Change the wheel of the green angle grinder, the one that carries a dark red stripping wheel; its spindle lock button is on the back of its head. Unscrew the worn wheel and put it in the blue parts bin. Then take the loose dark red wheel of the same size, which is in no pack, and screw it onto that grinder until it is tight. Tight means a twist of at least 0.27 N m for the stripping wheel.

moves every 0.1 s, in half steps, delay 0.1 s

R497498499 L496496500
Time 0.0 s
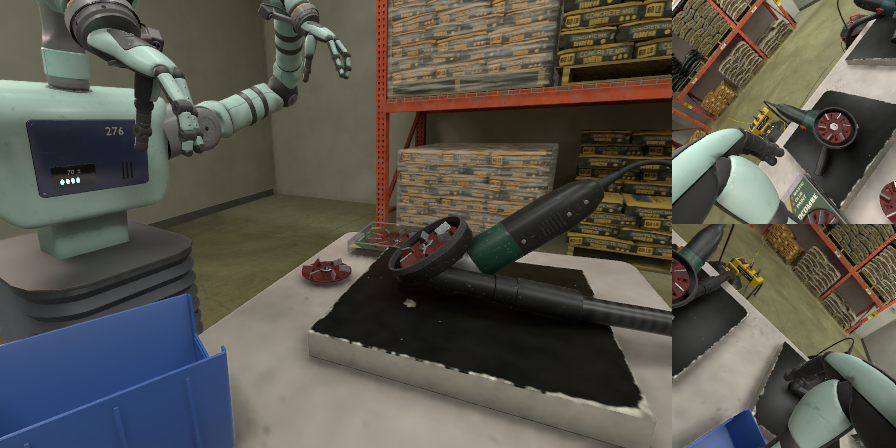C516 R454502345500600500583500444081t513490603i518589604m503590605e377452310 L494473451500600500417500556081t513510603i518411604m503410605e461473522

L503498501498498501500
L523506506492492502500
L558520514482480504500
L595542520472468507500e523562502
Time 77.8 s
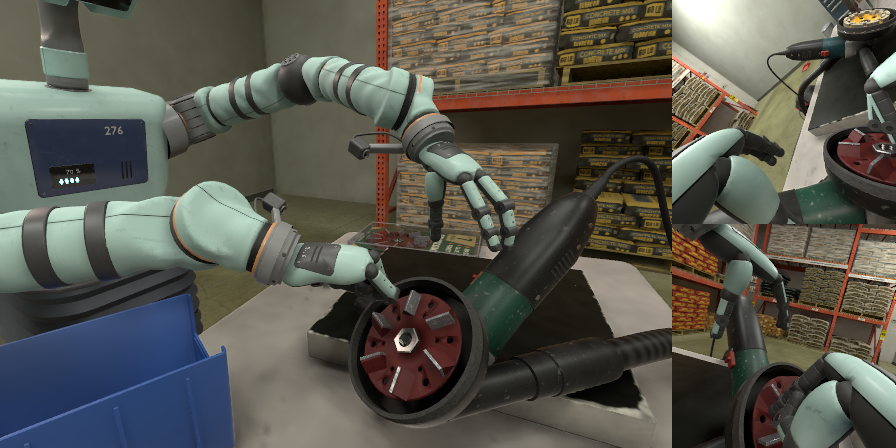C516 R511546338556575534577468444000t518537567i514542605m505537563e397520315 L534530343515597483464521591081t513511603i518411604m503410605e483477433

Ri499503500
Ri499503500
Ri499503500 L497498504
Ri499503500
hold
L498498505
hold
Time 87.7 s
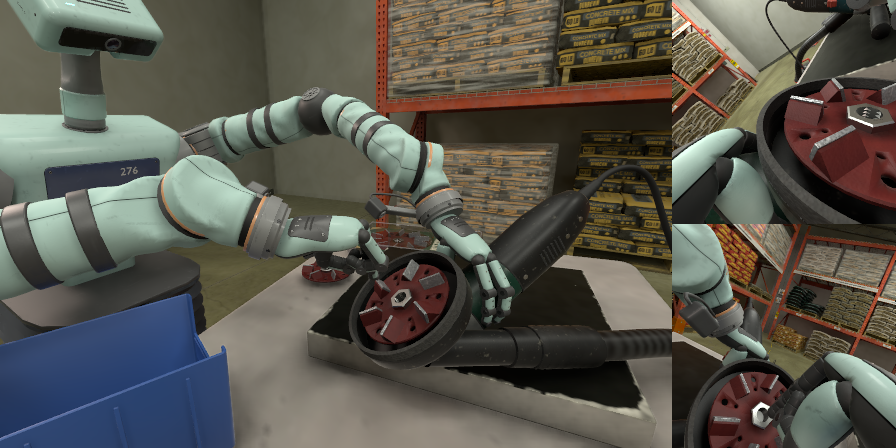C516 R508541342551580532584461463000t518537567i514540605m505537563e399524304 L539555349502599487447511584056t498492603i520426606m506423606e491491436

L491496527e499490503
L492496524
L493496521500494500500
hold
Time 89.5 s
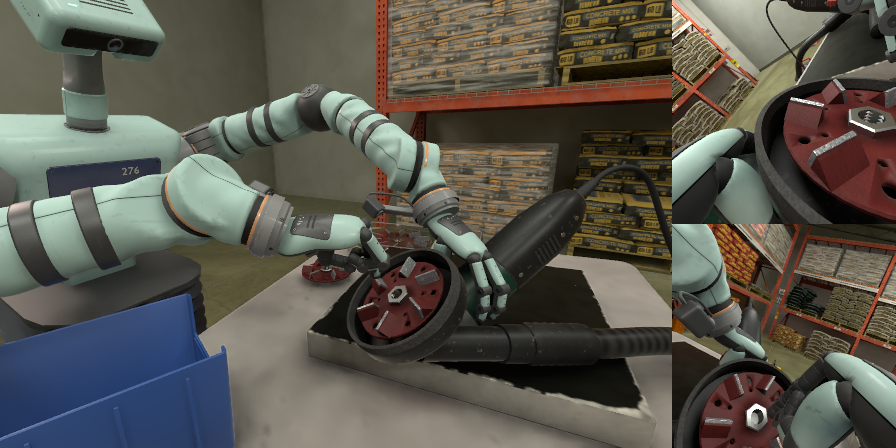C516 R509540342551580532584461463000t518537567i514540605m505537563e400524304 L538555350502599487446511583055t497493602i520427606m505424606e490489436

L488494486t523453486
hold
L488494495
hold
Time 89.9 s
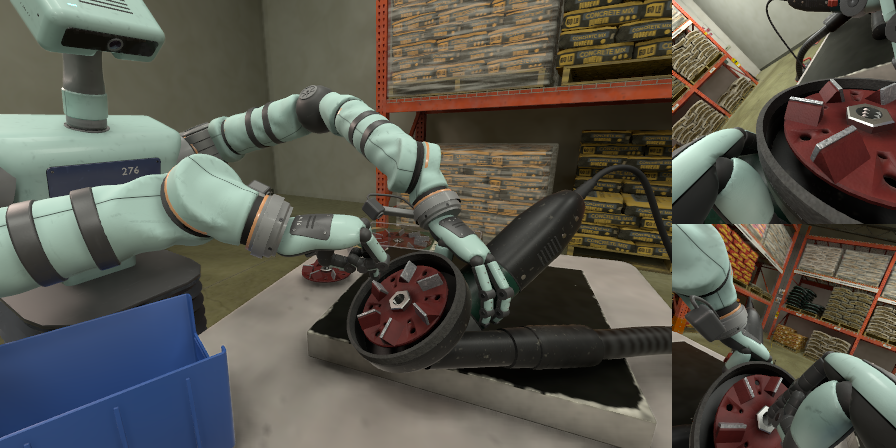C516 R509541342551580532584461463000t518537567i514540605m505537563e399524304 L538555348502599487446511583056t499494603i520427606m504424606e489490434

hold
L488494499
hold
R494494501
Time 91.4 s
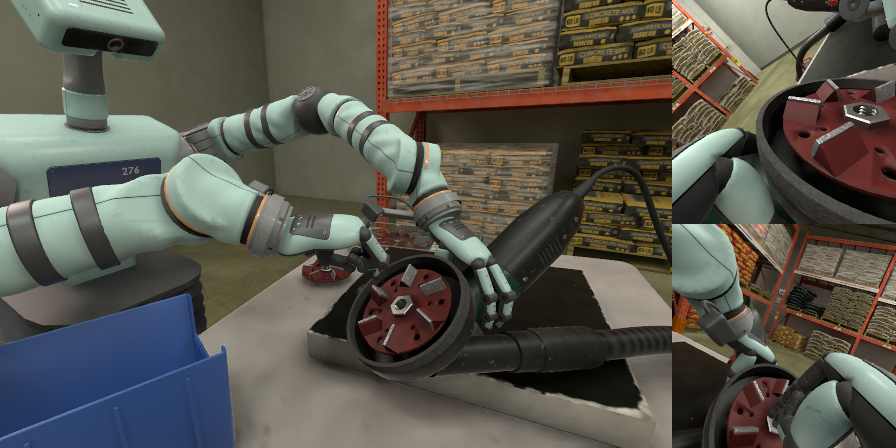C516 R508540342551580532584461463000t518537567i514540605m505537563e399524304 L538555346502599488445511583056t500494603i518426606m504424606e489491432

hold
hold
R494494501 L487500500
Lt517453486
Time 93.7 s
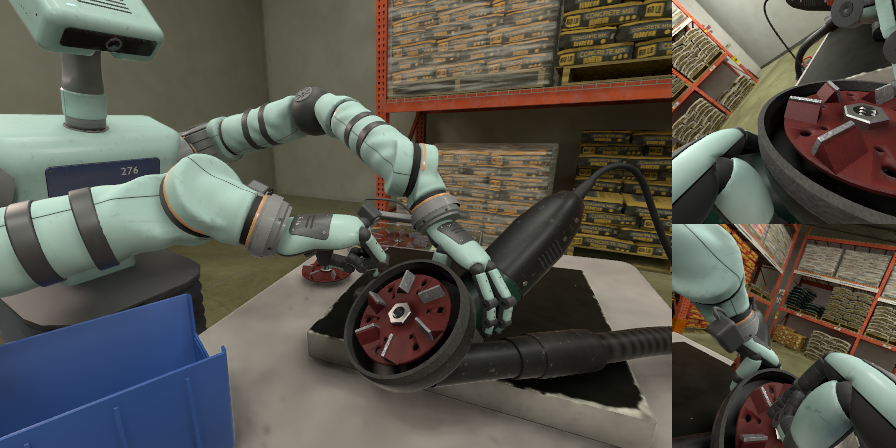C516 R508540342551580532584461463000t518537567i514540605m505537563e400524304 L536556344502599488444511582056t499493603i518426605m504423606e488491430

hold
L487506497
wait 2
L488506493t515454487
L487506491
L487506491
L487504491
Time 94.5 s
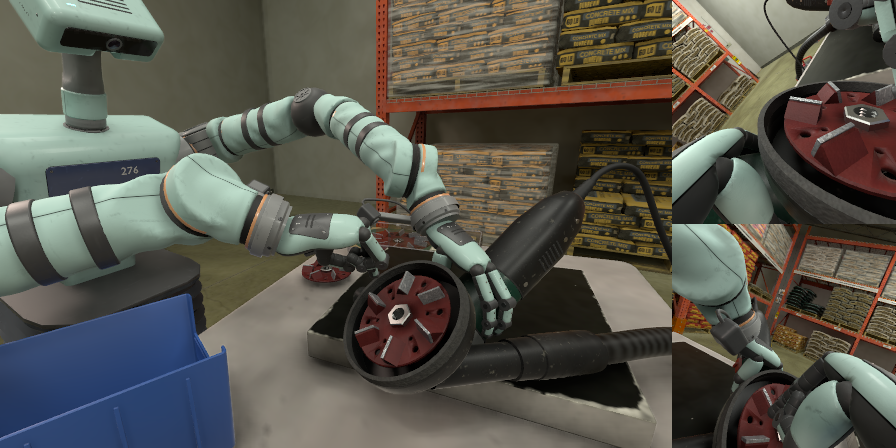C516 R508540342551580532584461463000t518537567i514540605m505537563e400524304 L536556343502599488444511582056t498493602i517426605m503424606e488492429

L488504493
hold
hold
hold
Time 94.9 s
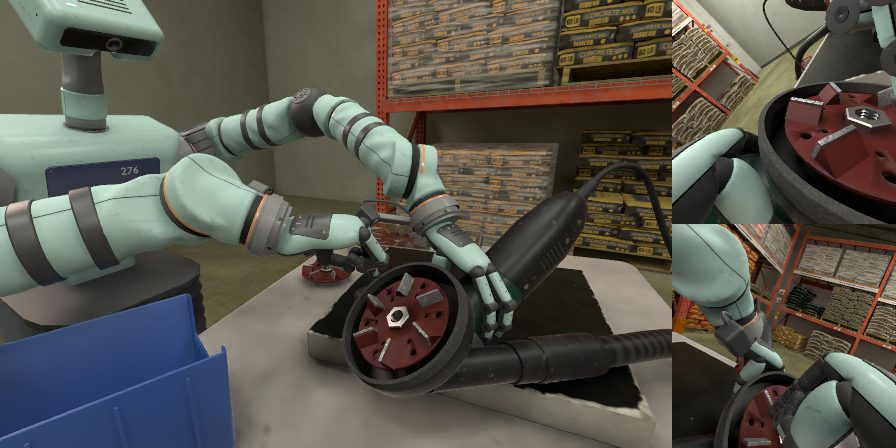C516 R508540342551580532584461463000t518537567i514540605m505537563e400524304 L536556342502599488444511582056t497494602i517426605m503424606e487492428

R496496500 L488504495
L487506493
hold
hold
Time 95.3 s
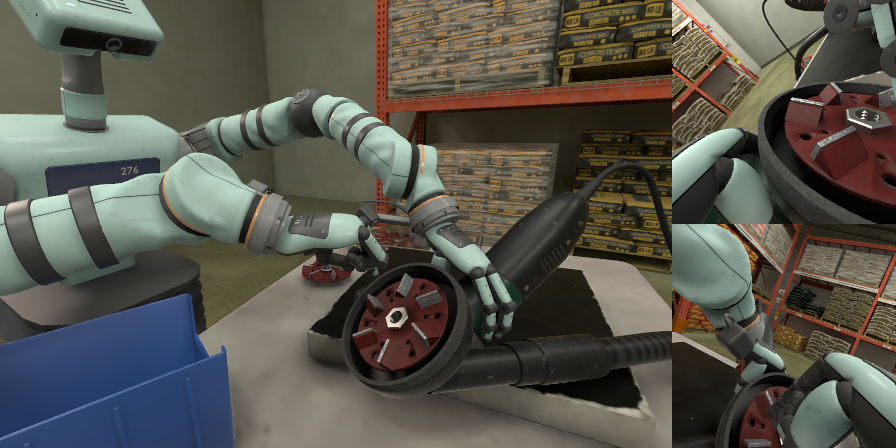C516 R508540342551580532584461463000t518537567i514540605m505537563e399524304 L535556341502599488444511582056t496494602i517427605m504424606e487492428

hold
hold
hold
hold
L488506495
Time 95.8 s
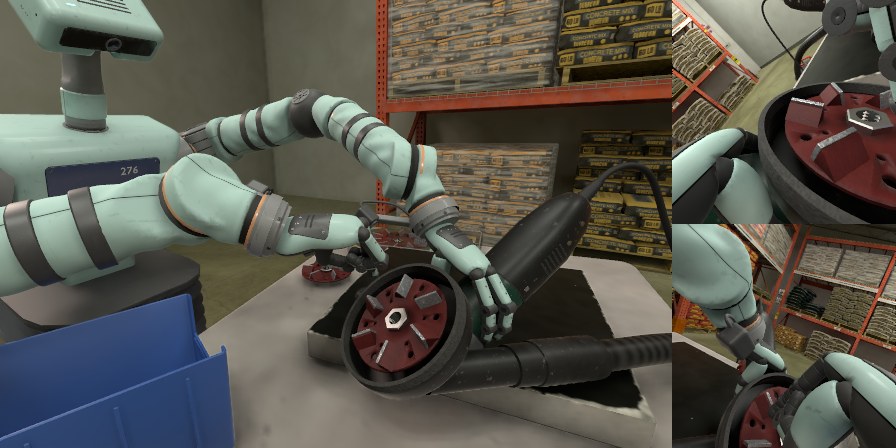C516 R508540342551580532584461463000t518537567i514540605m505537563e399524304 L535556341502599489444511582056t496493602i518427605m504424606e487492427

L487506493
hold
hold
hold
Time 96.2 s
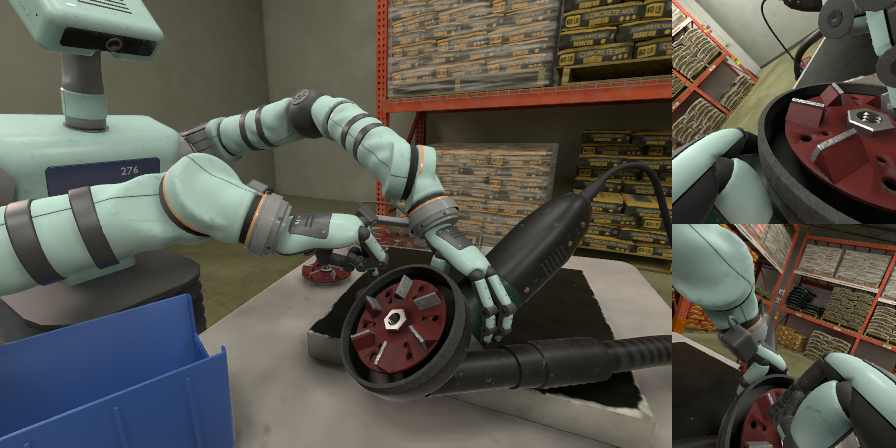C516 R508540342551580532584461463000t518537567i514540605m505537563e399524304 L535556341502599489444511582056t495493602i518427605m504424606e487493427

hold
L490506498498508501500
L492506497498514501500
L493504499498516501500
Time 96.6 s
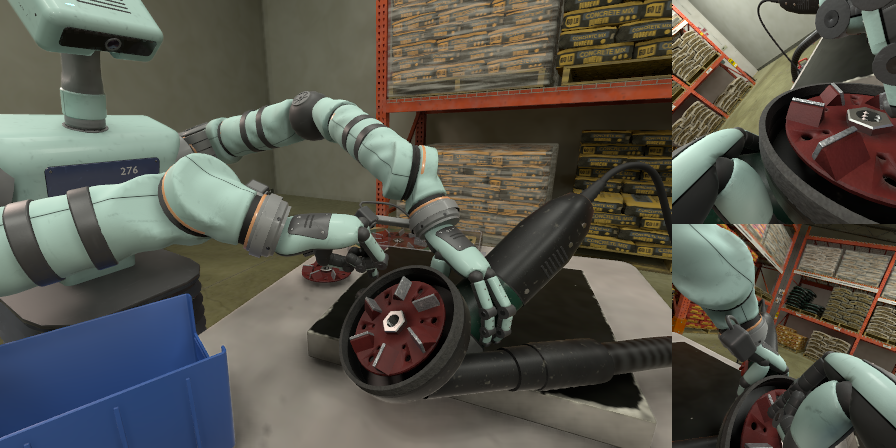C516 R508540342551580532584461463000t518537567i514540605m505537563e399524304 L535556340502599489446510584056t496494602i518427605m504424606e487494427

L495506498496516500500
L493506499496510500500
hold
hold
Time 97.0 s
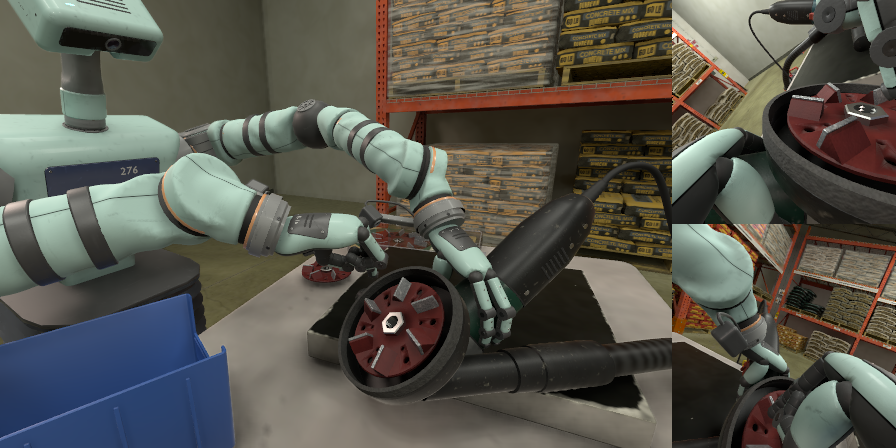C516 R508540342551580532584461463000t518537567i514540605m505537563e399524304 L535556340501599489454511588057t500495603i517426605m503425606e489498428

R496502500499508503500
R495508503500516504500
R494512505501522506500 Lt511453487i500529495m501517497
R494516505501526506500
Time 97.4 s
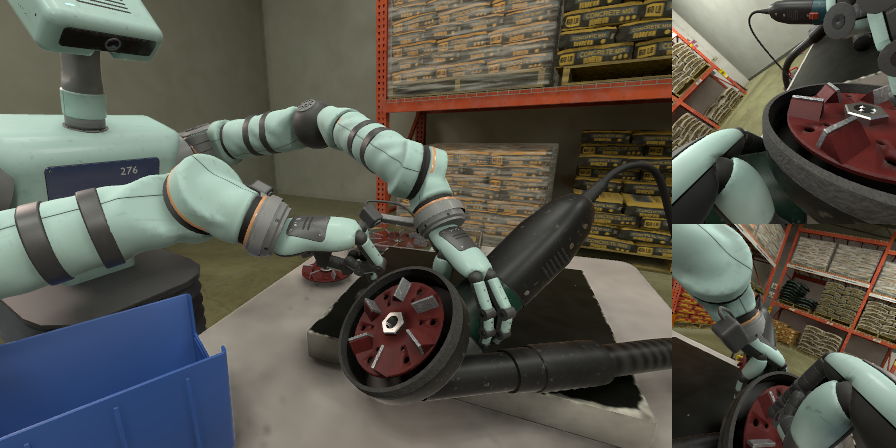C516 R508542342551581528582463456000t518537567i514540605m505537563e400525305 L535556340501599489454511588057t500495603i517426605m503425606e489498428

R498516505500520504500
R502512504499512503500
R504510503498506501500e512502510
R502508504 L491504500
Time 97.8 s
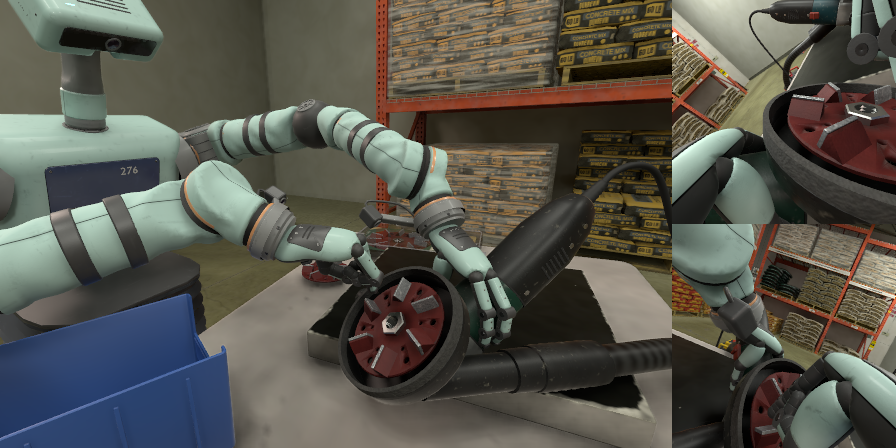C516 R508546343552583521577465446000t518537567i514540605m505537563e403528308 L535556340501599489454511588056t500494603i518426606m504425606e489498428

R493510504 Lt510453487
R484518504
R475526495501500502500
R470534484
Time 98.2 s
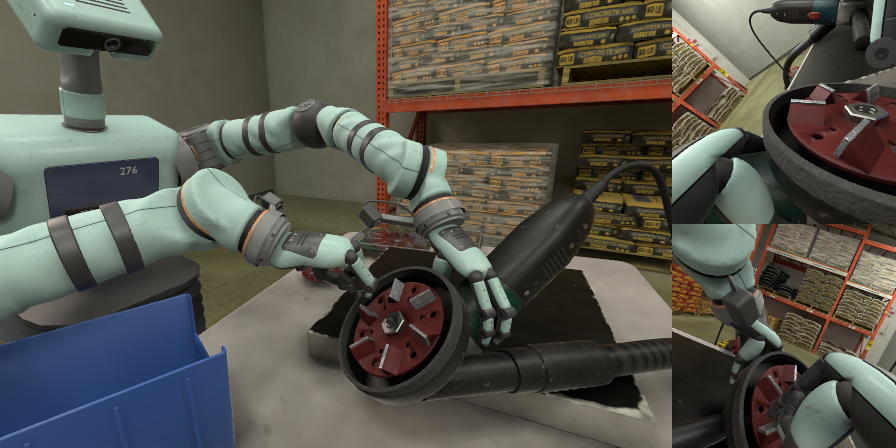C516 R506547343553583520576465446000t518537567i515540604m505537563e402529307 L535556340501599489453511588056t500494603i518426606m504424606e489498428

R473538464 Lt509454487
R482536446
R500526437i499503501e477496485
R517510436i499505502e494484492
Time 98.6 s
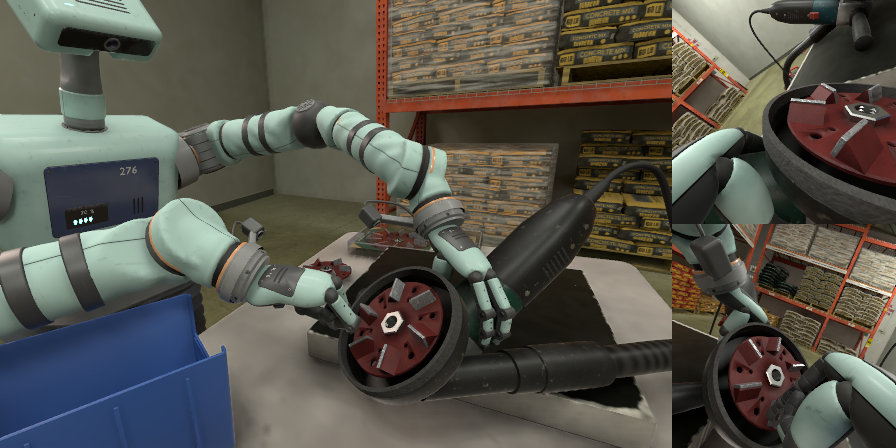C516 R501555334552583521576465446000t518537567i515536603m505537563e395533303 L535556340501599489453511588056t499494603i518426606m504424606e489498428

R535492445i499506502e514480502
R548476458i498509503e533474513
R556464481i498511504e545470522
R556456506e552472532
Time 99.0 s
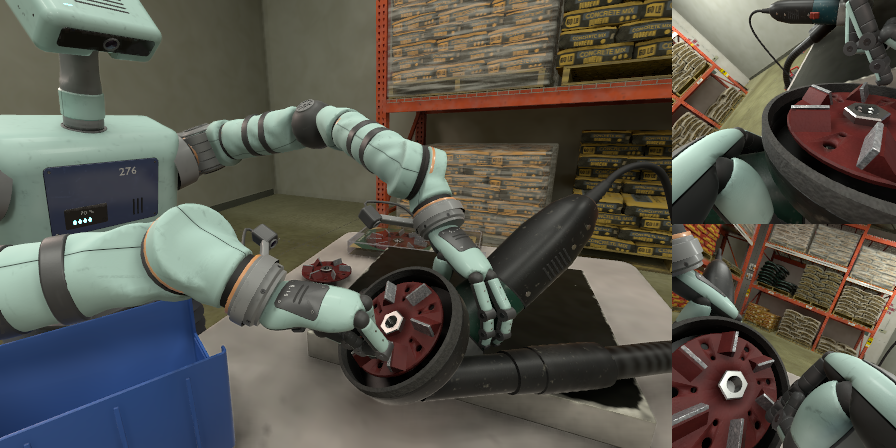C516 R509552322552583521577466446000t518536568i515535603m505537563e396528302 L535556340501599489453511588056t498494602i518426606m504424606e489498428

R549456531i498510503e551478535
R537460551e546484535
R518472567e534492528
R500484572i499508502
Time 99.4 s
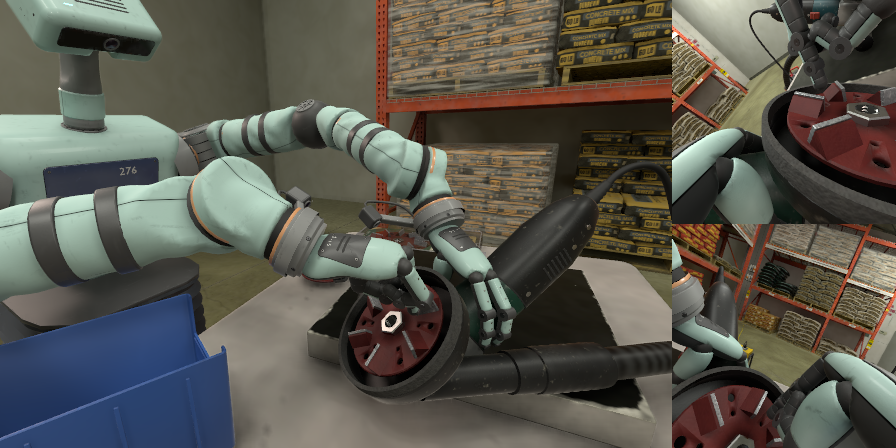C516 R517542328552583521577466446000t518537567i515539604m505537563e405522308 L535556340501599488453511588056t498494602i518426606m504424606e489498428

R479500571
R464514563i499508502
R452530544i499507502 Lt509454487
R447542524
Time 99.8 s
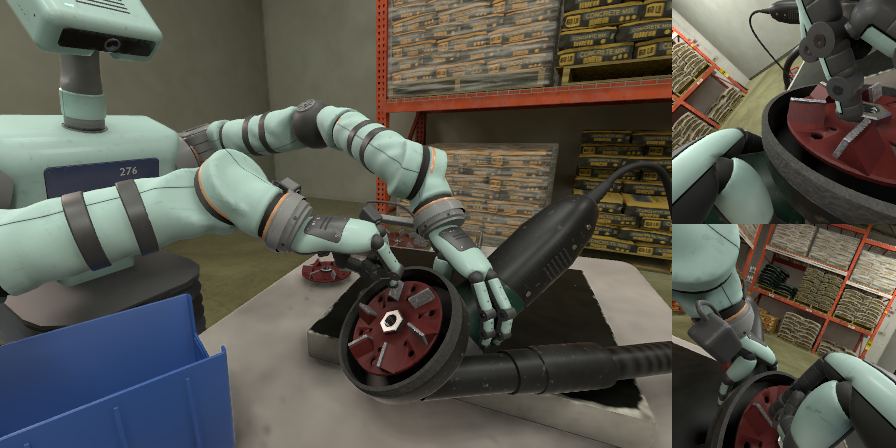C516 R511543341552583520576465445000t518537567i514544606m505537563e406523309 L535556340501599488453511588056t498494602i518426606m504424606e489498428

R450548498i499503501
R458550474e456524475
R474544453e460512478
R490536440e469504482
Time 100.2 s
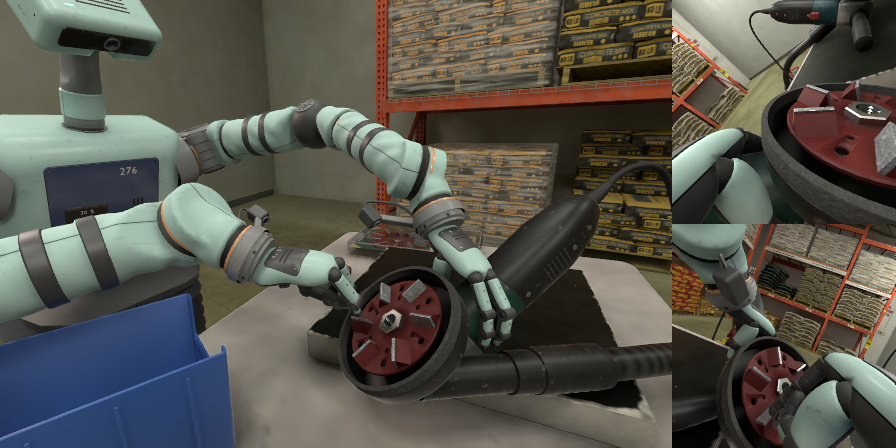C516 R501551338553582520576465446000t518537567i514543605m505537563e398530304 L535556339501599488453511588056t497493602i518426606m504424606e489498428

R511520437i499503501e486496489
R528506439e505488497 L496504504
R545490451i499503501e525478510
R554474469i499506502e539474521
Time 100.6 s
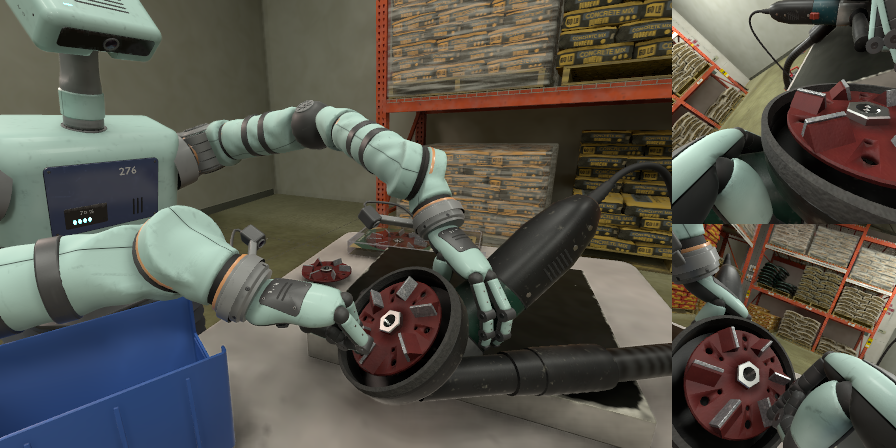C516 R503554326552583521577465446000t518537567i515538604m505537563e394528301 L535556339501599488453511588056t497493602i518426606m504424605e489498428

R555462495e547472528
R555456520i498509503e553474534
R542458544i498510503e548480534
R528466562i498511503e540488531
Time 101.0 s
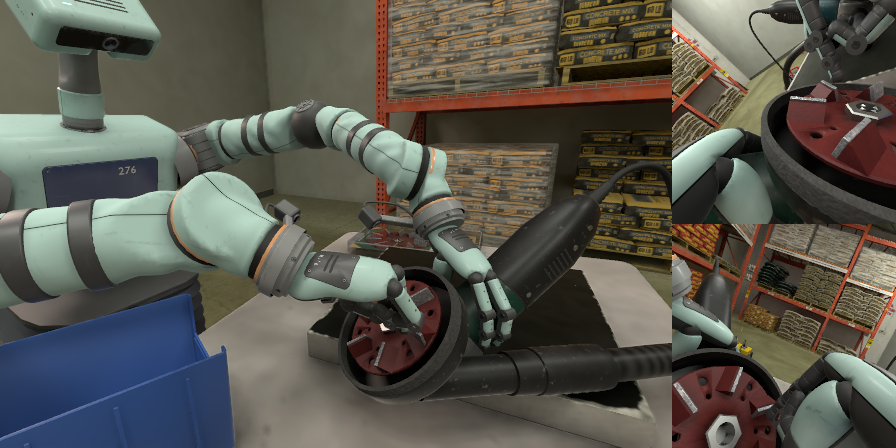C516 R515545324552583521577466446000t518537567i515537604m505537563e402521305 L535556339501599488453511588056t497493602i518426606m504424605e489498428

R508478570e528498524
R489492572e514508515
R472508565i498509502e502518504
R460520555i499508502e491526496
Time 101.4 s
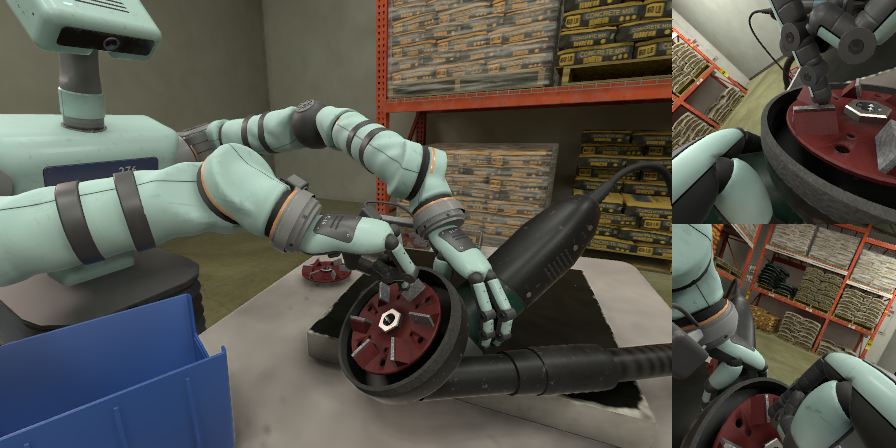C516 R515541337552583520576465445000t518537567i514542605m505537563e407520309 L535556339501599489454511588056t497493602i518426606m504424605e489498428

R464524536i499507502e488524495
R476520519i499504501e489516496
R487516511i500501500e496510500
Ri500498500
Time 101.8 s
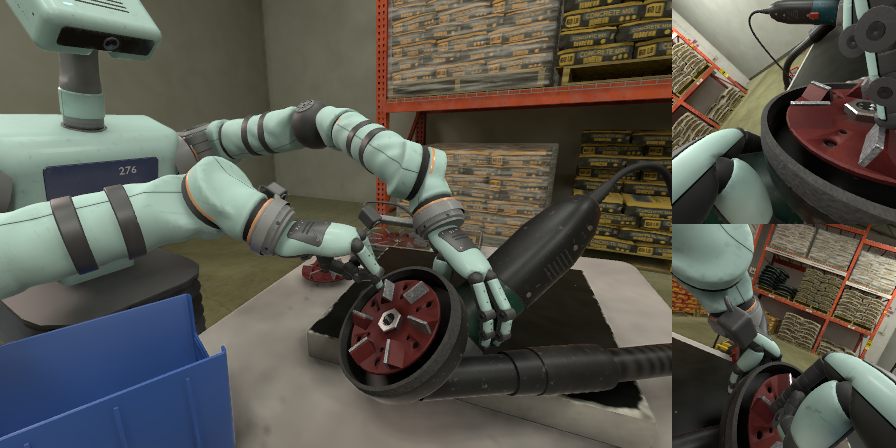C516 R508544343553582520576465445000t518537567i513548607m505537563e404524307 L535556339501599489454511588056t497493602i518426606m504424605e489498428

Ri500498499
R503506505i500497499
Ri500499500
R495510507i500498500
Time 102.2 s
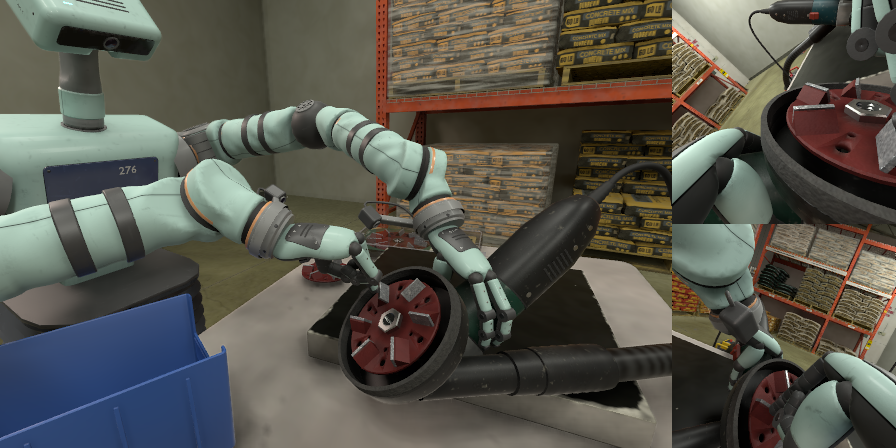C516 R507545343553583520576465445000t518537567i514544606m505537563e404524307 L535556339501599489454511588056t497493602i518426606m504424605e488498428

R485518505
R476528496
R471536486i500499500
R472540467i500499500
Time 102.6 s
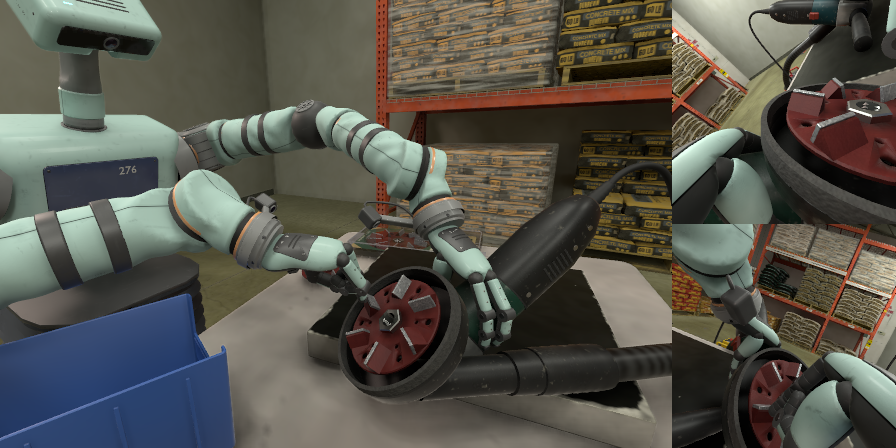C516 R503548342553583520576465445000t518537567i514542605m505537563e401526306 L535556339501599488454511588056t497493602i518426606m504424605e488498428

R480538452i500499500
R499526440i500499500e476498483
R515512435e490486489
R534494443e510482502
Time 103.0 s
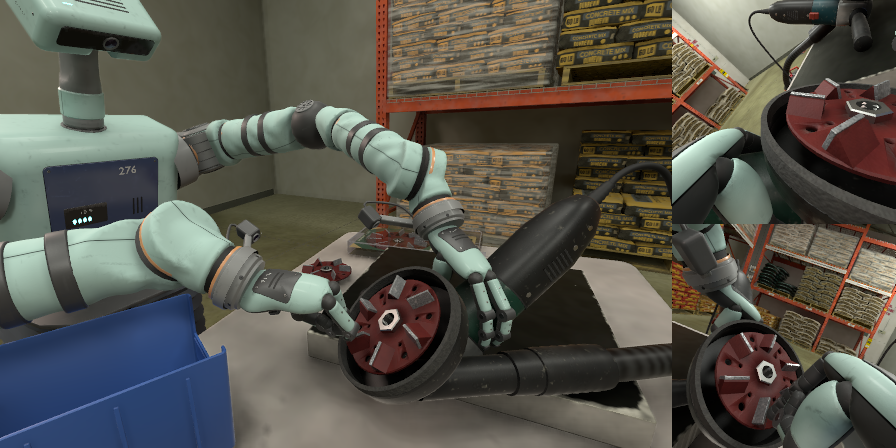C516 R500554332552583521576465446000t518537567i515538604m505537563e394528301 L535556339501599489454511588056t497493602i518426606m504424605e489498428

R547478455e528476511 Lt512455488
R554462478i499505502e542472522
R555454502e548472530
R547452528i499506503e548474534
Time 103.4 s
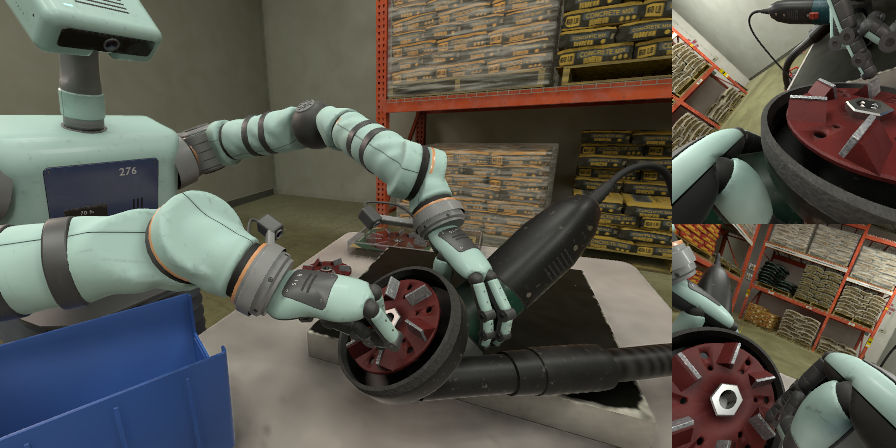C516 R511549322552583521577466446000t518537567i515535602m505537563e398523302 L535556339501599489454511588056t498493602i518426606m504424605e489498428

R535458548i499507503e543482532
R516468564i499508503e534492528
R500482572i499508503e523500520
R481498570i498509503
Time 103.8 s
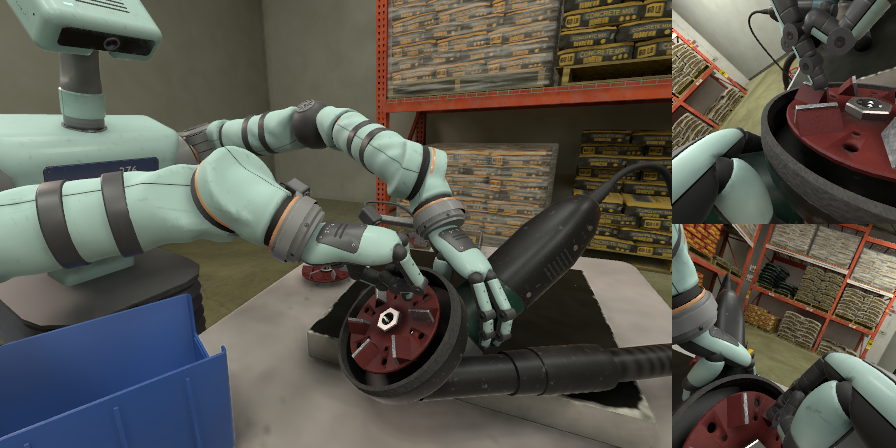C516 R516541332552583521577466446000t518537567i515538604m505537563e406518308 L535556339501599489454511588056t498493602i518426606m504424605e489498428

R464514563
R453528545i499507502
R448540526i499505501
R450550498i500501500
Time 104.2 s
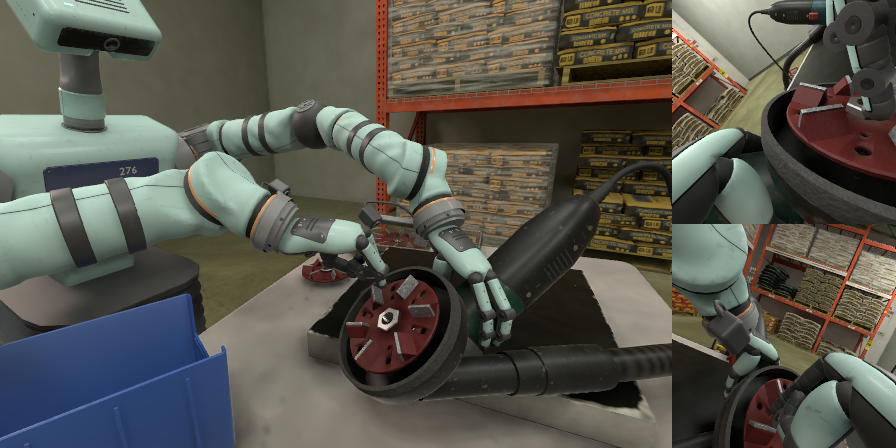C516 R509543342553583520576465445000t518537567i514546606m505537563e404521307 L535556339501599489454511588056t498493602i518426606m504424605e489498428

R457550477i500499500e459526476
R471538474e469514482
R486524480e482508491
R495514489i500501500e494506496
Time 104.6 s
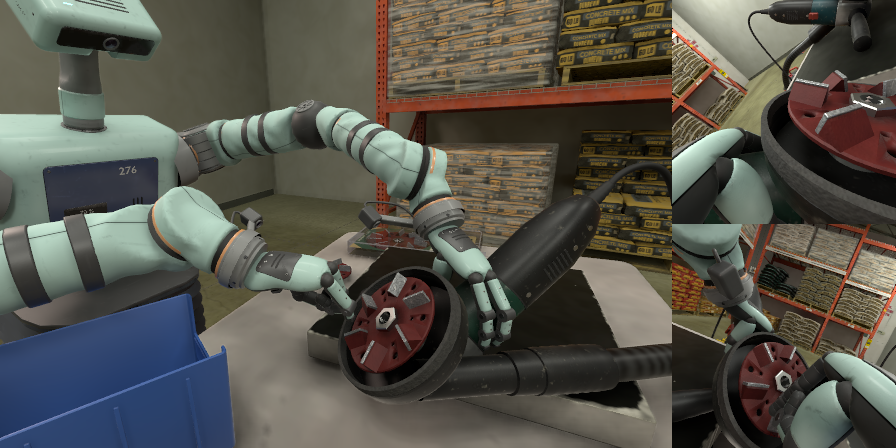C516 R500552338552583520576465446000t518537567i514543605m505537563e396526302 L535556339501599489454511588056t498493602i518426606m504424605e489498428

Ri500497499
R498496501
Ri500497499
hold
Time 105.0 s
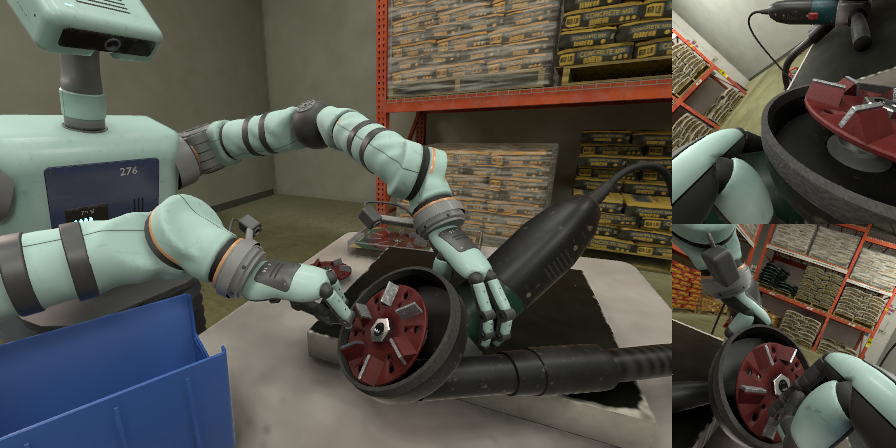C516 R500553337552583521577466446000t518537567i514542605m505537563e395527301 L535556339501599489454511588056t498493602i519426606m505424605e489498428

Ri500499500
R501498502
R503500501
hold
hold
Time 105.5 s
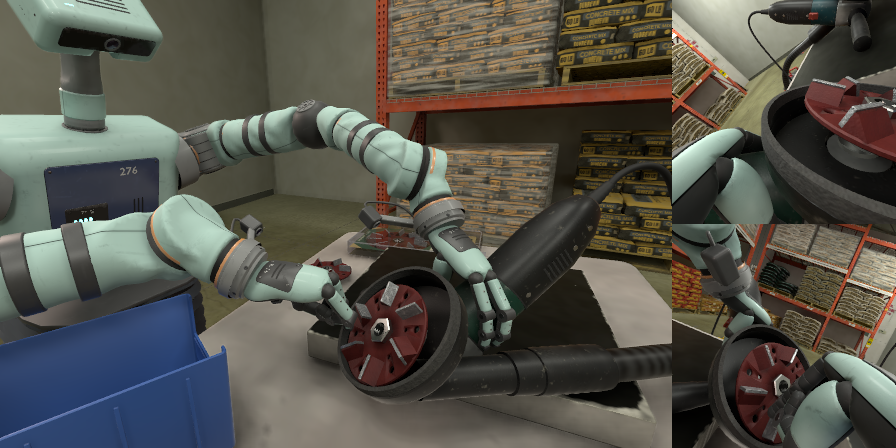C516 R500554337552583521577466446000t518537567i514540605m505537563e395527302 L535556339501599489454511588056t498493602i519426606m505424605e489498428

R491492500
R485484496502502499500
R486480494505506497500
R491482491511512495500
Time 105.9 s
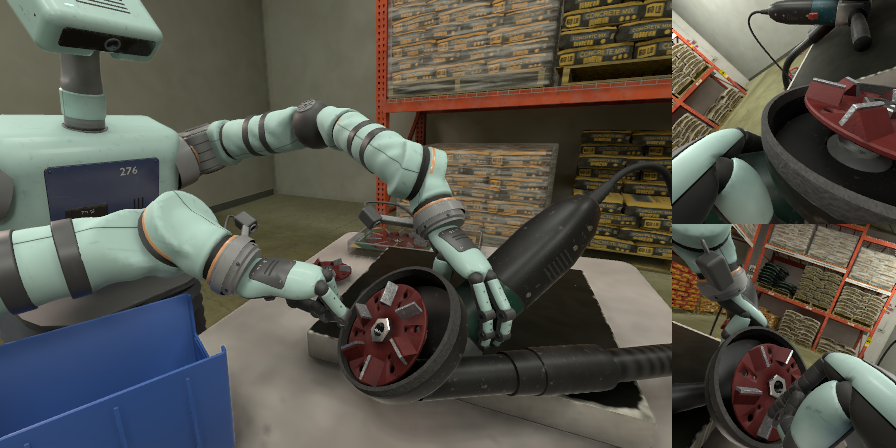C516 R498552336553582521576466444000t518537567i514540605m505537563e394526301 L535556339501599489454511588056t498493602i519426606m505424605e489498428

R496484491517518494500
R502486490520522495500
R506488490521524494500
R507488492522524491500
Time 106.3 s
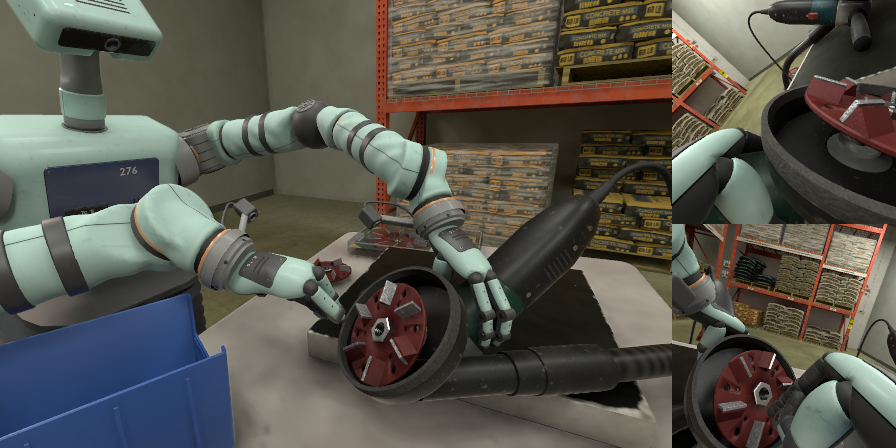C516 R498549334559577524566471430000t518537567i514540605m505537563e393528301 L535556339501599489454511588056t498493602i519426606m505424605e489498428

R507490492522524491500e512516512
R508490494521524494500e513512513
R508490494519522493500e514514515
R506492495515518495500
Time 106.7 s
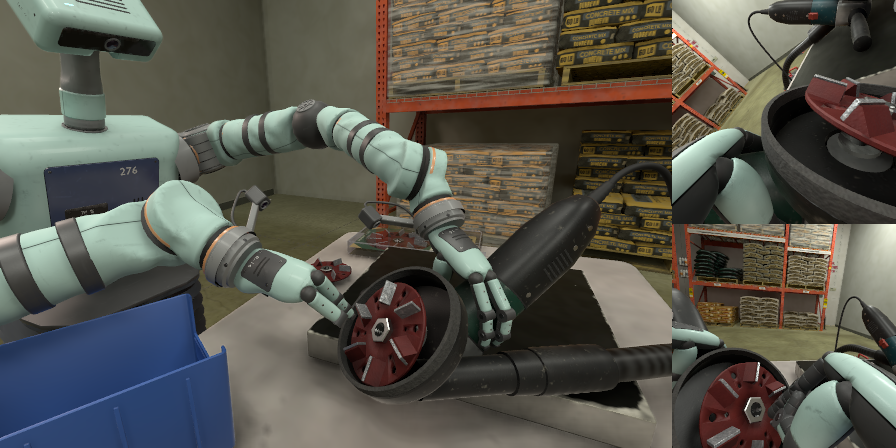C516 R501547331568569525550481416000t518537567i514540605m505537563e395532303 L535556339501599489454511588056t498493602i519426606m505424605e489498428

R503494496512514496500
R502494499509510496500
R501496502505506497500
hold
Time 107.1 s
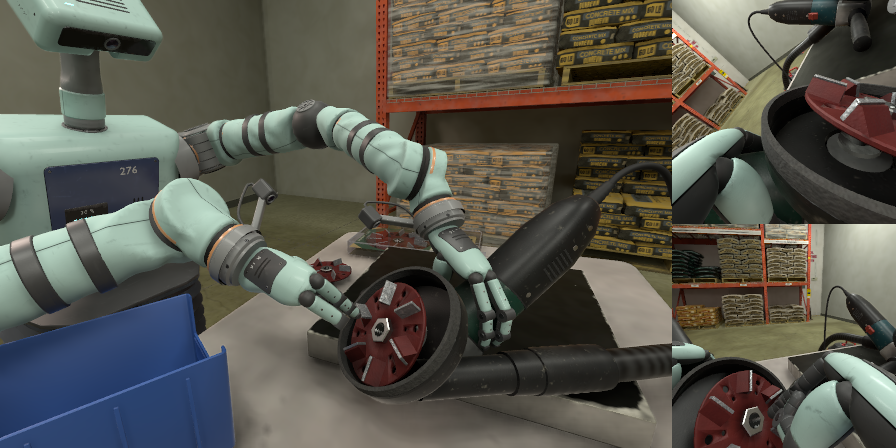C516 R502546331572565524542487410000t518537567i514540605m505537563e397534305 L535556339501599489454511588056t498493602i519426606m505424605e489498428

R498496501
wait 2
Rt499500509i499511503m500501504
Rt497489527i498535502m499510520
Rt496466535i501557493m498539534
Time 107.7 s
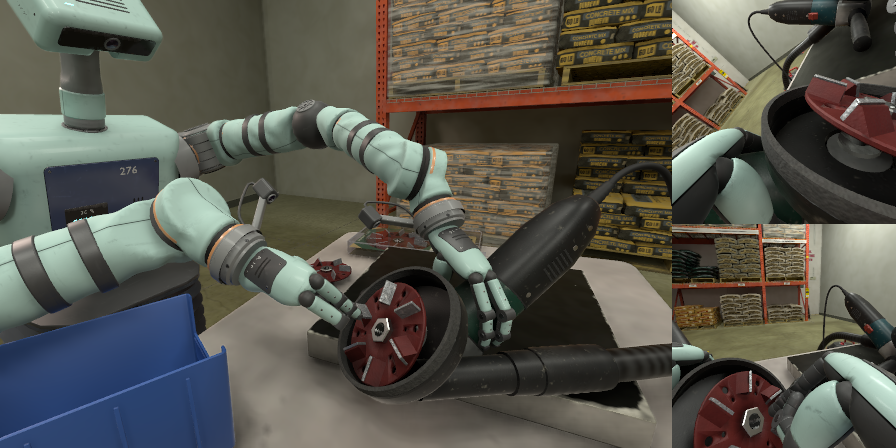C516 R502546330572565524541487410000t517537572i514546606m505537565e397534305 L535556339501599489454511588056t498493602i519426606m505424605e489498428

Rt497442520i503554486m498566525
Rt497442498i503539483m499564507
Rt497462487i503520487
Rt498482488i503512490
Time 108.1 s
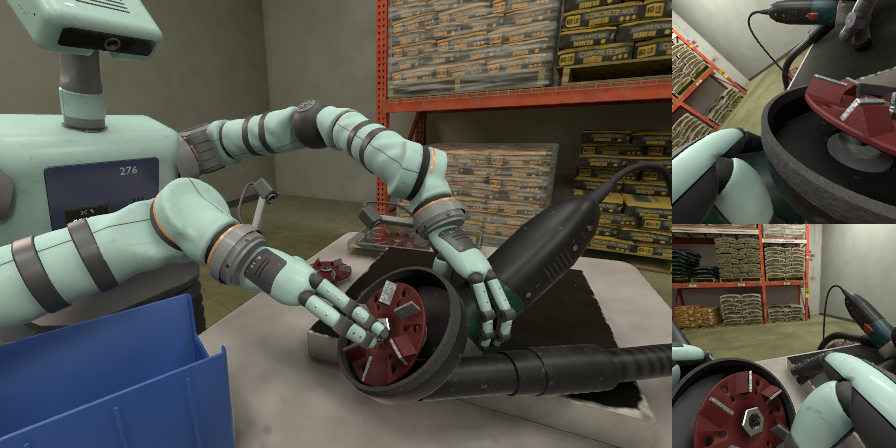C516 R502546330572565524541487410081t513481599i515603597m503602595e397534305 L535556339501599489454511588056t498493602i519426606m505424605e489498428

Rt500492493i502507493
Ri501505494 Lt510454487i500529494
Rt501499499
hold
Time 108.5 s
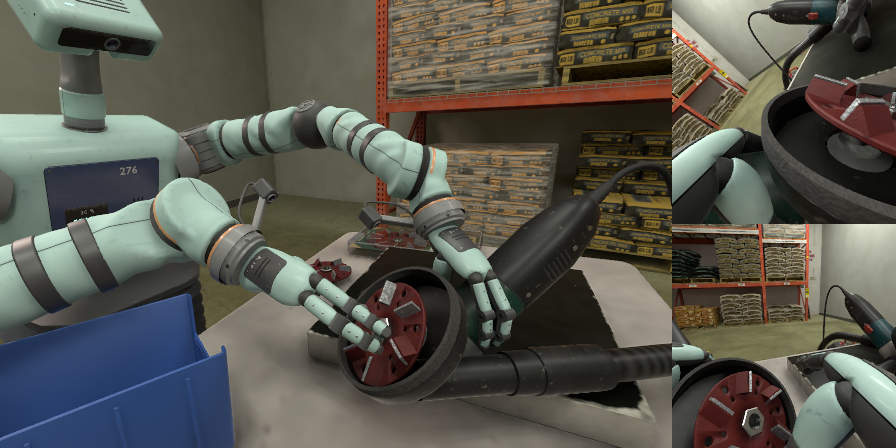C516 R502546330572565524541487410081t512469590i518611591m503610591e397534305 L535556339501599489454511588056t498493602i520427606m505424605e489498428

R501498502t500502502i500494503m500497502
R507506505504504496500t500503502i500495503m500499500
R515516508512508492500t500508505i500491505m500497501
R522522509512508492500t500503503i500498502m500497503
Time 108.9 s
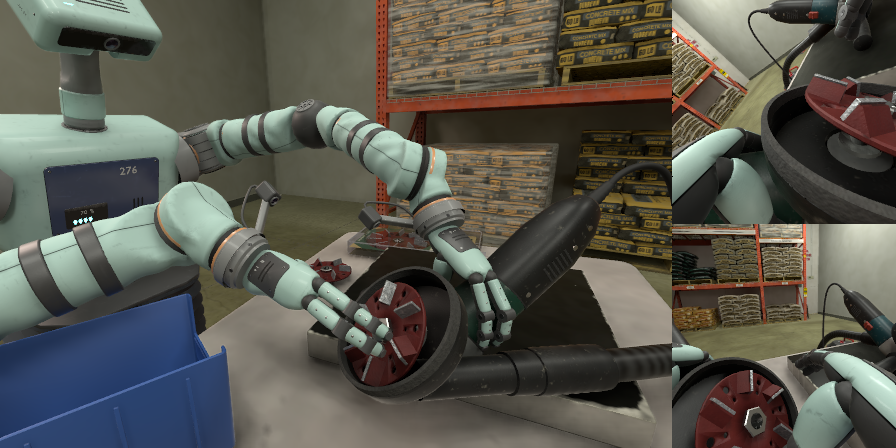C516 R503547331573564524540488409081t512470591i518607592m503609592e397535306 L535556339502599489454511588055t498493602i521427606m505424605e488498428

R525522510509506491500t500505503i500497502m500498501
R522518509506504495500t500497499i500502500m500500501
R518514509t500501501i500498501m500499501
R512510505t500511506i500492504m500495502
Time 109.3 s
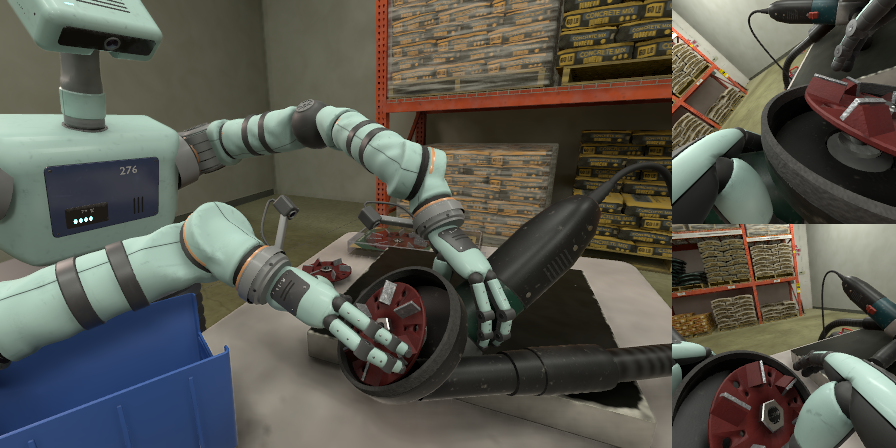C516 R509551332578558525535493406081t512474594i518604594m503607593e400540310 L535556340502599489454511588055t498493602i521427606m505424605e488498428

R506506504t500500499i500499501m500499501
R502504504t500498498i500503498
R501504502t501497498i500504498
Lt512455488i497528495m500519497
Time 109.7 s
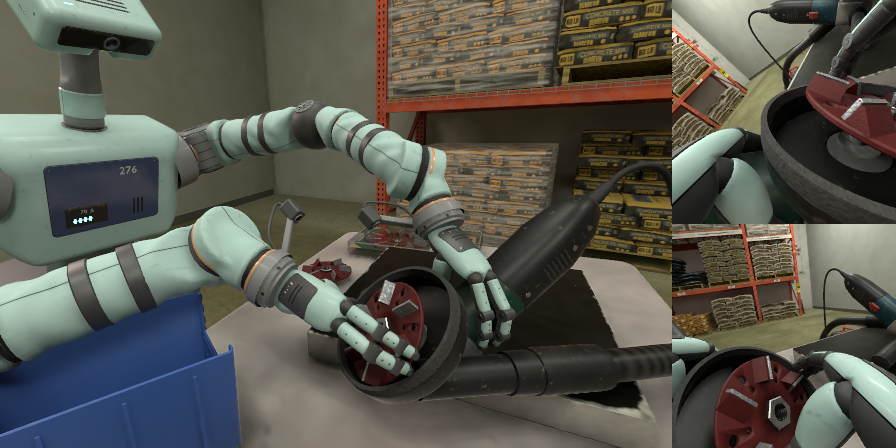C516 R510553333578558525535493406081t512474593i518604594m503605595e402540312 L535556340501599489454511588055t498493602i521427605m505424605e488498427

Ri500501500
Rt501501501i500496502m500498502
Rt500506505i500490506m500492506
Rt500511508i500488508m500489508
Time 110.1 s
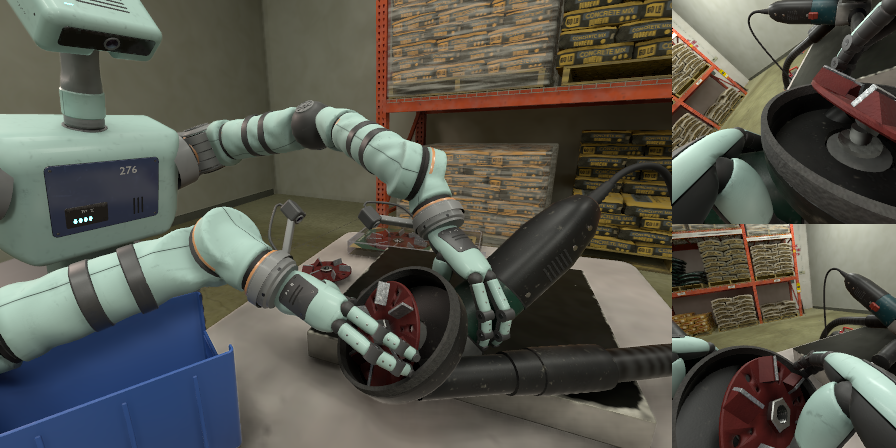C516 R510553333578558525535493406081t513473593i518604595m503605596e402541312 L535556340501599489454511588056t498493602i520426606m505424605e488498427

Rt500509506i500498501m500495503
R501502502t500503502i500498501m500499500 L495504503
Rt500512505i500490504m501495500
Rt501523508i500482506m501490501
Rt501526509i500480506m501488502
